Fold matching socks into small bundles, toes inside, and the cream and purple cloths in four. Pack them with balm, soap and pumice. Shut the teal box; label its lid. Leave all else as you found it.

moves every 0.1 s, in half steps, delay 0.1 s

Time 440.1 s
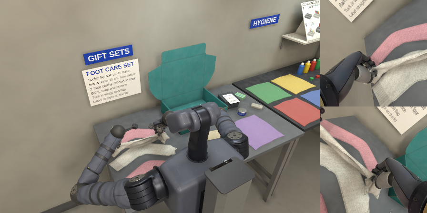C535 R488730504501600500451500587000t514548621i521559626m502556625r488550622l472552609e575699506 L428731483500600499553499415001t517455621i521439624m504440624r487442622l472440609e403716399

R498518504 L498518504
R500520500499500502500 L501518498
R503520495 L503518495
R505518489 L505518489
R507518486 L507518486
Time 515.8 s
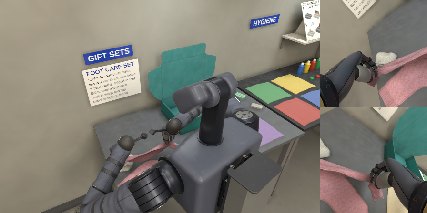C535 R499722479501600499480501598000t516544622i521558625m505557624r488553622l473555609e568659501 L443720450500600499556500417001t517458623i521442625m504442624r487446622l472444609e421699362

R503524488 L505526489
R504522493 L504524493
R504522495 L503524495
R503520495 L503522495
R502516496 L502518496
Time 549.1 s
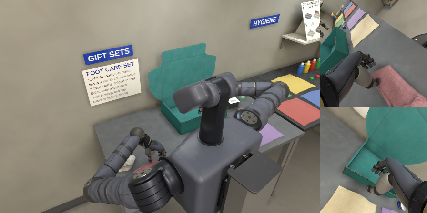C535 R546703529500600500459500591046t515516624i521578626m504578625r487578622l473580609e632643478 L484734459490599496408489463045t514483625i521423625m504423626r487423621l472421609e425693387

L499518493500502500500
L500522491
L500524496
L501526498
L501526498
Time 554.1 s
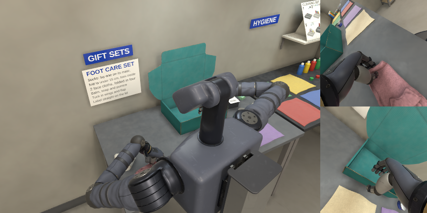C535 R546703528500600500459500591046t515516624i521578626m504578625r487578622l473580609e632643478 L483746457490599497407489464006t516462623i521441625m504440625r488443622l472442609e427697384

Lr500502500
L498508499l500501500
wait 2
Lr500502499
hold
L500500500
hold
L499502497499500497500t501486495
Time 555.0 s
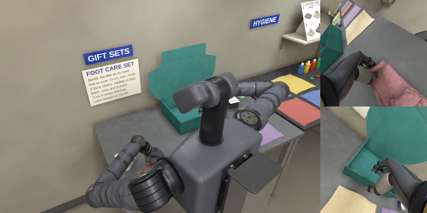C535 R546703529500600500459500591046t515516624i521578626m504578625r487578622l473580609e632643478 L483745457490599496407489464005t516461623i521441625m505441625r487444622l472443609e427697384

L499496497500500496500i499509497
L498490499502498496500
L498486499502498496500t501486495
L496482498503498495500
L495480497503498495500
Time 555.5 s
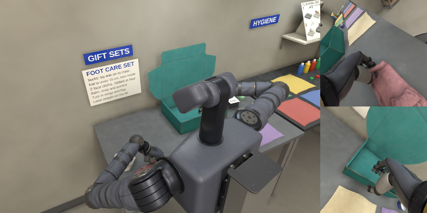C535 R546703529500600500459500591046t515516624i521578626m504578625r487578622l473580609e632643478 L483743457493600497407492463005t516461623i521441625m505441625r487444622l472443609e427697383

L495478497501498494500r500502500
L495476497501496494500l500501500
L495476497503496495500
L494478495504496493500m500506498
L492478494504496493500
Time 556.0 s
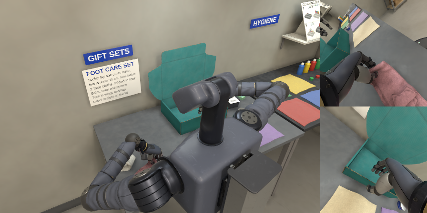C535 R546703529500600500459500591046t515516624i521578626m504578625r487578622l473580609e632643478 L482736456499600499408499460005t516460623i521441625m505441625r487445622l472444609e424696380

L490478493504494493500
L489478490504490493500t501486494
L486478489504490493500i499510497
L484478488503490495500
L483480485503490495500
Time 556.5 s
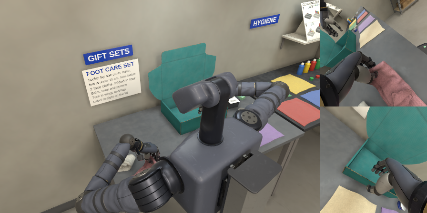C535 R546703529500600500459500591046t515516624i521578626m504578625r487578622l473580609e632643478 L479730454505600503412506453005t516460622i521440625m504441625r487445622l472444609e421695374

L481482484504492493500
L481486484504492493500t501485495
L481490484504490493500i500511496
L481494484504490493500
L480498486503490495500t501485494m500506498r500502499l501501500
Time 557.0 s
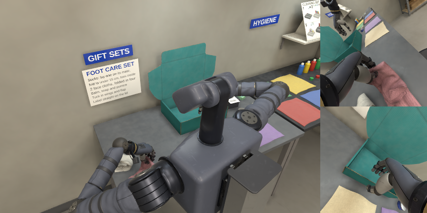C535 R546703529500600500459500591046t515516624i521578626m504578625r487578622l473580609e632643478 L474726450511599507417513446004t516460623i521441625m504441625r487445622l472444609e418694364

L481500484503490495500
L481500484505490494500
L481502484505488494500
L479502483504488495500m500507497
L479502483504490495500
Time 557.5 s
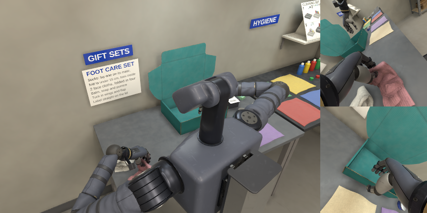C535 R546703529500600500459500591046t515516624i521578626m504578625r487578622l473580609e632643478 L469726446516598513424520438004t516460623i521441625m504441626r487445622l473445609e416694354

L481500484505490494500
L481502484505488494500
L481502484504488495500
L483504485504490495500
L483506485505492494500
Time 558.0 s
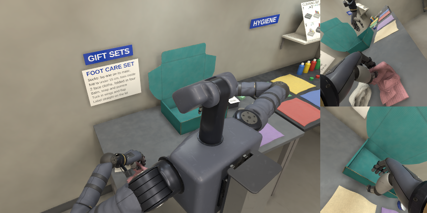C535 R546703529500600500459500591046t515516624i521578626m504578625r487578622l473580609e632643478 L463726441519596519432527431004t516460623i521441625m504441625r487445622l473445609e416692342

L482510487505492494500
L484514488504492495500
L486516489504494495500
L487516489504494495500
L489516490504494497500
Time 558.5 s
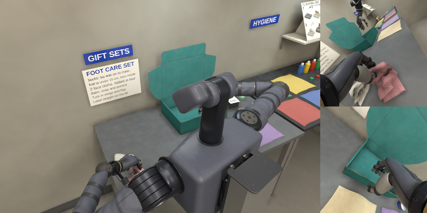C535 R546703529500600500459500591046t515516624i521578626m504578625r487578622l473580609e632643478 L460729438522594524438533429004t515460623i521441625m504441625r487445622l473445609e417690334

L491516491504496497500
L493514492504496497500
L494512495
L495510496503498499500
L496506498
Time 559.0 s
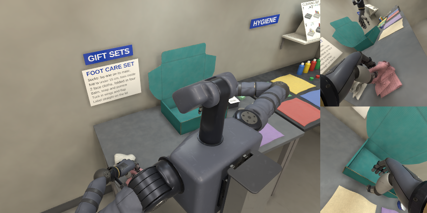C535 R546703529500600500459500591046t515516624i521578626m504578625r487578622l473580609e632643478 L457733436523593529442537427004t515460623i521441625m504441625r487445622l473445609e418690329

hold
hold
L501500498
L499502497501498498500
L497506496
L496508494
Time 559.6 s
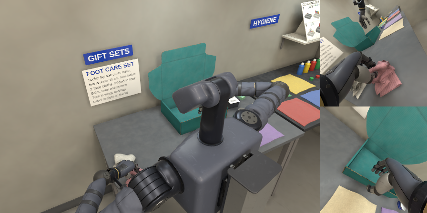C535 R546703529500600500459500591046t515516624i521578626m504578625r487578622l473580609e632643478 L457734436524593530443538427004t515460623i521441625m504441625r487445622l473445609e418690328

L495508493503500499500
L494510495
L494510495503500499500
L495508496
L496506494501500498500
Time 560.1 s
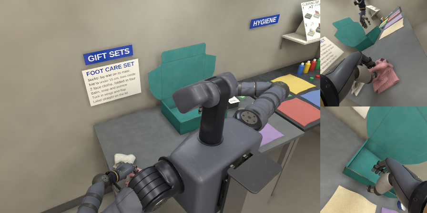C535 R546703529500600500459500591046t515516624i521578626m504578625r487578622l473580609e632643478 L455736434525592531444540428004t515460623i521441625m504441625r487445622l473445609e419690326

hold
hold
hold
L498500499
L498498499t501487495i499510497m500506498
L497498496t501492497i499508497m500504498r501500500l499498500
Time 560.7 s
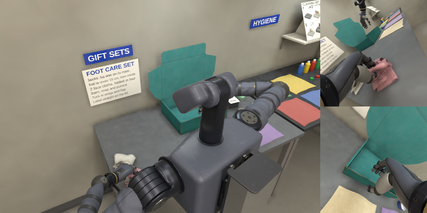C535 R546703529500600500459500591046t515516624i521578626m504578625r487578622l473580609e632643478 L455737434525591532444541428004t515460623i521441625m504441625r487445622l473445609e420690325

L497496496t500501500i500501499m500499499r501495500l500494500
L497496496t500509502i500496500m501495500r500491500l500491500
L496496498i500497500m501496500l500493500
L496498498t499512501i500492500m500493500r500491500l500492500
L497498496t499505500i500497500m500498500r500497500l500496500
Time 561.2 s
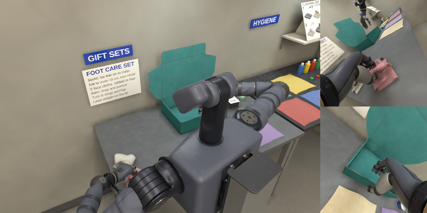C535 R546703529500600500459500591046t515516624i521578626m504578625r487578622l473580609e632643478 L454737433525591532444541428015t515467625i521438625m504437625r487438622l473437609e419690324

L497498496t500507499i500493500m500494500r500494500l500492500
L497496496502500501500t500502499i500498500m500498500r500498500l500496500
L497496496t500506500i500494500m500493500r500493500l500492500
L497498496t500503500i500497500m500497500r500496500l500496500
L496498498t500507500i500493500m500493500r500493500l500493500
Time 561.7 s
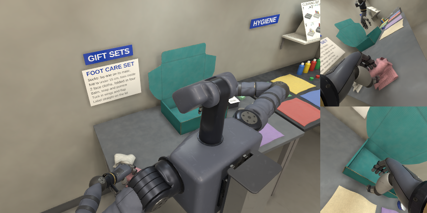C535 R546703529500600500459500591046t515516624i521578626m504578625r487578622l473580609e632643478 L453736432525591532444541428029t515475624i521431625m504432625r487431622l472429609e419689323

L496498498
hold
hold
hold
hold
L498488495496498503500
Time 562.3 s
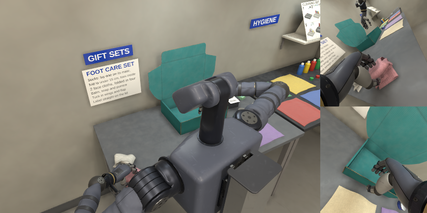C535 R546703529500600500459500591046t515516624i521578626m504578625r487578622l473580609e632643478 L452735432525591532444541428044t515483624i521424625m504424625r487424622l472421610e419688323

L494476490493496505500
L491466491489494508500
L490460493487492509500
L490456497485490508500
L492454503485484508500
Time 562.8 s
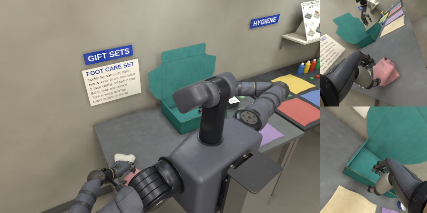C535 R546703529500600500459500591046t515516624i521578626m504578625r487578622l473580609e632643478 L450727429517595525446530422044t515483624i521424625m504424625r487423622l472421610e415681322

L492456507485482508500
L490458511485482508500
L489458517485480508500
L490460520486480506500
L493468519488486505500
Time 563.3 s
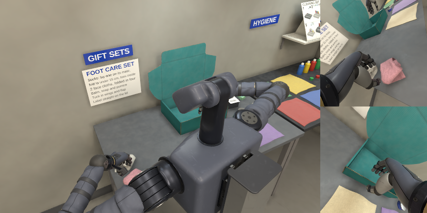C535 R546703529500600500459500591046t515516624i521578626m504578625r487578622l473580609e632643478 L447716432506599513459514410044t515483624i521424625m504424625r487423622l472421610e412678328

L493478514493490505500
L496488509496494503500
hold
hold
hold
hold
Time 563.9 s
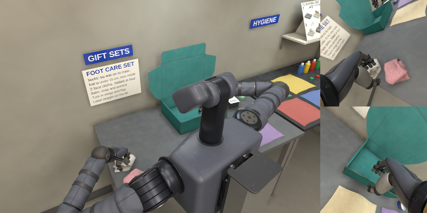C535 R546703529500600500459500591046t515516624i521578626m504578625r487578622l473580609e632643478 L446711434503600508465509407044t515483624i521424625m504424625r487423622l472421610e410680334

B500500505
B500500514
B500500524
B500500533
R496498498 L499500497 B500500541
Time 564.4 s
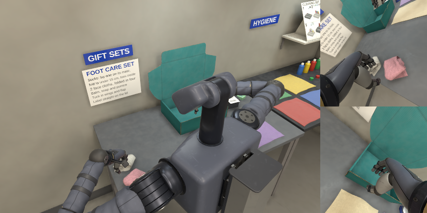C535 R538703529500600500455500589046t515516624i521578626m504578625r487578622l473580609e628643481 L443711430502600508469508405044t515483624i521424625m504424625r487423622l472421610e412680329

L499500497 B500500548
R498500499 B500500555
B500500562
R498500499 B500500567
L499500497 B500500572
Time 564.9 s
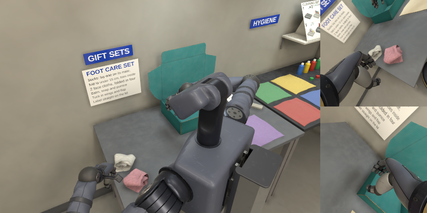C535 R505703525500600500437500578046t515516624i521578626m504578625r487578622l473580609e604643497 L433711408501600509490509401044t515483624i521424625m504424625r487423622l472421610e423680305

B500500575
B500500578
B500500579
L500500500 B500500580
B500500579
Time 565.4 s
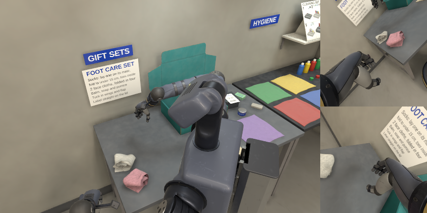C535 R461703509500600500417500556046t515516624i521578626m504578625r487578622l473580609e565643511 L427711375498600508520509402044t515483624i521424625m504424625r487423622l472421610e447680274

B500500577
B500500574
B500500571
B500500566
B500500560
